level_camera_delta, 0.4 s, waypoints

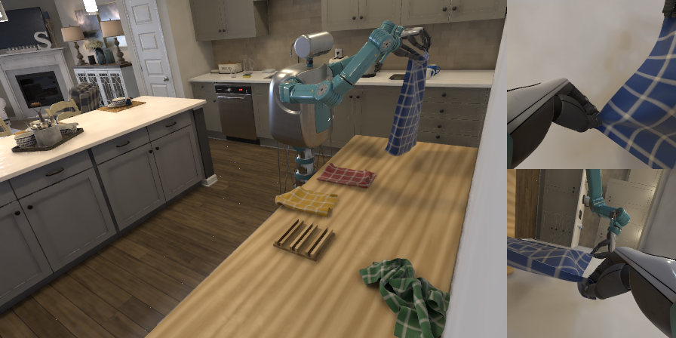R 654 226 1420, 86 50 -5, 17 -19 97, 0, tips 13 37 126, 17 49 125, 5 48 126. L 808 224 1639, 53 77 -36, -47 62 63, 0, tips 15 -37 125, 20 -48 125, 5 -46 125. Base. Camera 1616, -5 43 90, 99 11 0

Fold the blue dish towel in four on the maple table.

R500500500t504527489i503486494m500491496 L500500500500500500501t502475490i500513494m500507496
